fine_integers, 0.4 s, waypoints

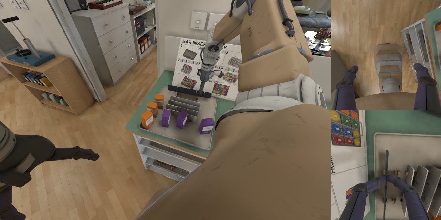R 296 -649 72, 1 0 -100, -34 94 -1, 0, tips 0 -5 145, 0 7 146. L 283 24 265, 0 0 -100, 0 -100 0, 126, tips 0 75 146, 0 -74 147. Base. Head -50 48. Camera 75 -64 566, 43 -51 -75, -77 -64 0
29556,-64871,7239,-5436,30878,-63,0,0,-510,14475,0,744,14564,28292,2384,26528,-31392,2,47,12610,0,7455,14602,0,-7401,14657,0,0,0,-8723,8378

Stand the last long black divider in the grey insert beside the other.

26606,-68707,15392,-5261,30934,26,0,0,2234,12632,0,-3170,11555,28341,2420,26519,-31407,1,22,12610,0,7455,14602,0,-7401,14657,-5,-2,-5,-8720,8378
